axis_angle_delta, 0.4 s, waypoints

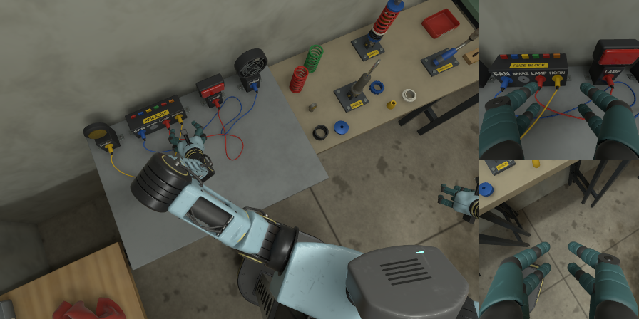R 445 -307 142, 44 12 -89, 26 -96 0, 25, tips 19 -21 131, 19 21 131, -19 21 131, -19 -21 131. L 321 588 124, 59 59 -55, 70 -71 0, 60, tips 19 38 131, 19 -38 131, -19 -38 131, -19 38 131. Base. Camera 52 274 1127, 24 10 -97, 37 -93 0

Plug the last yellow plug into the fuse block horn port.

right position: 0.0 0.0 0.0; gripper: 2.6; thumb: 0.0 0.1 0.0; index: 0.0 0.0 0.0; middle: 0.0 0.1 0.0; ring: 0.0 0.0 0.0
left position: -1.8 -1.8 1.7; rotation: -0.71 0.70 0.02 6.4; gripper: 6.0; thumb: 0.0 0.0 0.0; index: 0.0 0.0 0.0; middle: 0.0 0.0 0.0; ring: 0.0 0.0 0.0
base: 0.0 0.0 0.0
